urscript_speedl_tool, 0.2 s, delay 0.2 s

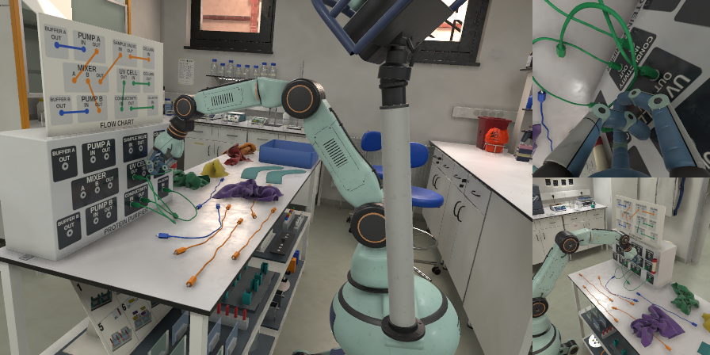R -339 299 1095, -47 87 14, -83 -49 25, 10, tips 0 28 102, 5 -1 139, -5 0 140. Base. Camera 455, 2 25 97, 100 -8 0

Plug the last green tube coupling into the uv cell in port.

speedl(in_tool([-0.004, 0.000, 0.001, 0.00, 0.00, 0.00]), a=5)
rq_move(233)
set_thumb([0.000, 0.000, 0.000])
set_index([0.000, 0.000, 0.000])
set_middle([0.000, 0.000, 0.000])
set_base([0.000, 0.000, 0.00])
